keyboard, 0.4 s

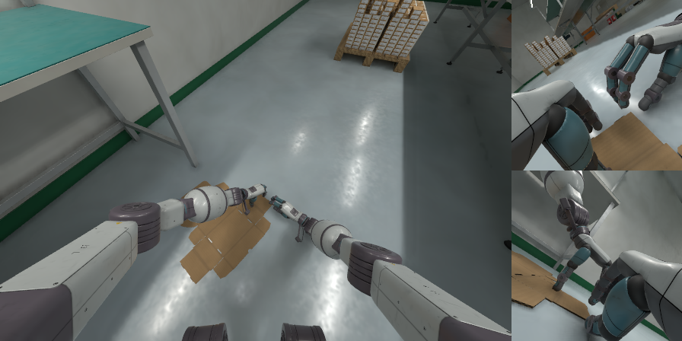R 110 960 418, -59 61 53, -46 -79 40, 32, tips 22 32 153, 30 84 155, 6 84 155. L 27 961 474, 18 97 16, -74 24 -63, 79, tips 25 13 151, 28 -82 157, 5 -89 159. Base. Head 0 55. Camera 997, 0 82 57, 100 0 0

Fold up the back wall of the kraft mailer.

R> thumb 0 -1 0 L> z21 thumb -1 0 0 index 0 -12 0 middle -1 -13 0
